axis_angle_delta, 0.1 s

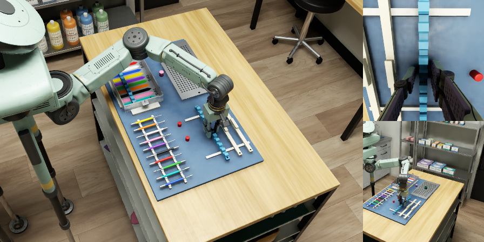R 745 -221 43, 0 0 -100, -100 0 0, 27. Base. Camera 186 -983 1289, 30 54 -79, 91 -41 6

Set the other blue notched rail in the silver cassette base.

position: 0.0 0.0 -0.3; rotation: -0.62 -0.68 0.39 0.1; gripper: 0.0
base: 0.0 0.0 0.0
